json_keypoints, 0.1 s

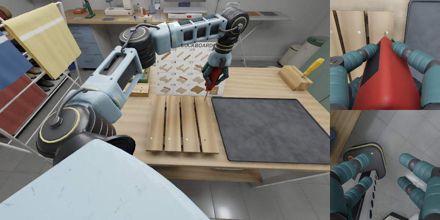R 392 -318 150, 0 0 -100, -20 -98 0, 36, tips 19 -26 131, 19 26 131, -19 26 131, -19 -26 131. L 581 214 205, 0 -1 -100, 68 -74 1, 15, tips 22 15 129, 19 -16 130, -19 -15 129, -19 18 130. Base. Head 44 52. Camera 112 52 552, 44 44 -79, 70 -71 0
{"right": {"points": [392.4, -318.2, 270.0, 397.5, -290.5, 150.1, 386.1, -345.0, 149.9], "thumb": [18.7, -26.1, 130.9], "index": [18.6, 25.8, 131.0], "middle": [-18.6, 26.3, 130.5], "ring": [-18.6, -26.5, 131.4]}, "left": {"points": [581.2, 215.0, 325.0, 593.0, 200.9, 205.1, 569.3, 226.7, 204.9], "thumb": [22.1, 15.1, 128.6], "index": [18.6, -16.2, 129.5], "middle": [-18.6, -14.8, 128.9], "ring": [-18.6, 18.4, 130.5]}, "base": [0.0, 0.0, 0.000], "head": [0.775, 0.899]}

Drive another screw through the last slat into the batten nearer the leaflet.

{"right": {"points": [388.3, -318.8, 270.9, 393.9, -291.0, 151.0, 382.5, -345.7, 150.8], "index": [18.6, 25.9, 130.9], "middle": [-18.6, 26.6, 130.6], "ring": [-18.6, -26.2, 131.4]}, "left": {"points": [558.8, 262.2, 358.7, 565.8, 253.5, 238.8, 552.0, 268.7, 238.6], "thumb": [18.5, -14.3, 111.3], "index": [18.6, 27.7, 95.6], "middle": [-18.6, 27.6, 96.5], "ring": [-18.6, -27.6, 94.5]}, "base": [-0.1, 0.2, 0.000], "head": [0.774, 0.899]}
